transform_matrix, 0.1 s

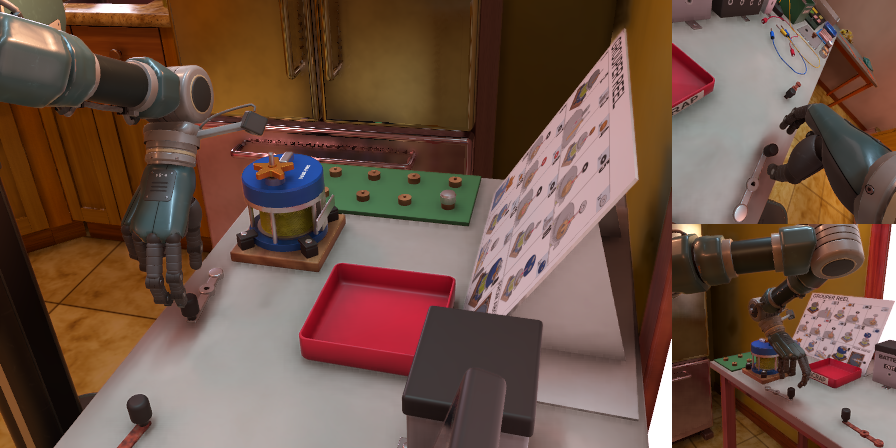R 369 -281 68, 0 0 -100, -9 -100 0, 60, tips 15 10 124, 24 84 125, 6 84 125, -10 40 66, -21 39 59. Base. Camera 640 -951 554, -10 85 -52, 99 8 -6
matrix: 0.996 -0.090 -0.004 0.369 -0.090 -0.996 -0.001 -0.281 -0.004 0.002 -1.000 0.068; gripper: 0.060; thumb: 0.015 0.010 0.124; index: 0.024 0.084 0.125; middle: 0.006 0.084 0.125; ring: -0.010 0.040 0.066; little: -0.021 0.039 0.059
base: 0.000 0.000 0.000

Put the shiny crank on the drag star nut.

matrix: 0.997 -0.079 -0.003 0.368 -0.079 -0.997 -0.001 -0.282 -0.003 0.002 -1.000 0.062; gripper: 0.059; thumb: 0.016 0.009 0.124; index: 0.024 0.085 0.125; ring: -0.010 0.040 0.065
